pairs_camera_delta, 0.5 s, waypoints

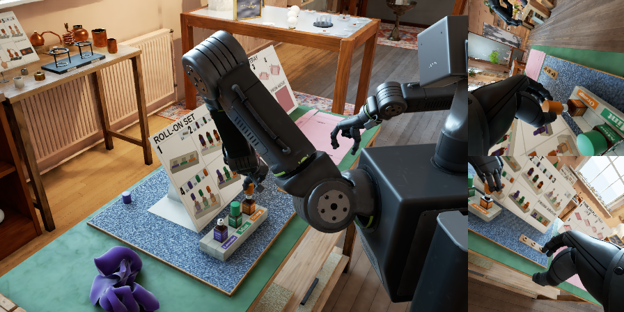R 317 -23 1202, 0 85 52, -73 -36 59, 41, tips 12 12 105, 20 66 106, 6 67 106, -8 34 55, -18 33 50. L 45 80 1166, -29 62 73, -70 38 -60, 19, tips 13 -22 104, 20 -54 106, 5 -55 105, -9 -36 47, -18 -35 43. Base. Camera 1678, 0 -85 -52

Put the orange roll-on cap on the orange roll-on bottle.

R: position x=+0 y=+0 z=+0 grip=+1 thumb thumb_x=+0 thumb_y=+0 thumb_z=+0 index index_x=+0 index_y=+0 index_z=+0 middle middle_x=+0 middle_y=+0 middle_z=+0 ring ring_x=+0 ring_y=+0 ring_z=+0 little little_x=+0 little_y=+0 little_z=+0 | L: position x=+0 y=+10 z=+6 rotation rx=+0.0 ry=+0.4 rz=-0.7 grip=-15 thumb thumb_x=+1 thumb_y=-10 thumb_z=-2 index index_x=-1 index_y=+5 index_z=-1 middle middle_x=+0 middle_y=+4 middle_z=-1 ring ring_x=+0 ring_y=+1 ring_z=+0 little little_x=+0 little_y=+0 little_z=+0 | base forward=+0 left=+0 turn_left=+0.0
